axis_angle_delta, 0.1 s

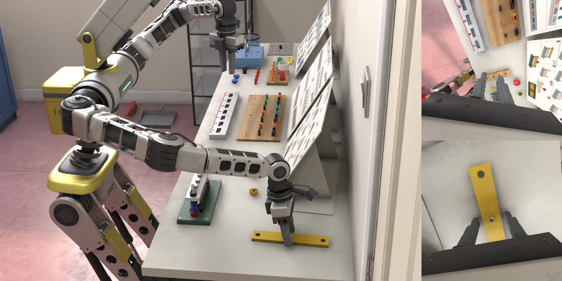R 617 -257 19, 17 -1 -99, -4 -100 0, 56. L 371 291 289, 0 0 -100, 88 -48 0, 23. Base. Camera 709 -1606 986, -19 87 -45, 98 19 -5

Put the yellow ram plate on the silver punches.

right position: 0.1 0.0 -0.2; rotation: -0.05 -0.97 0.22 0.2
left position: 0.0 0.0 0.0
base: 0.0 0.0 0.0
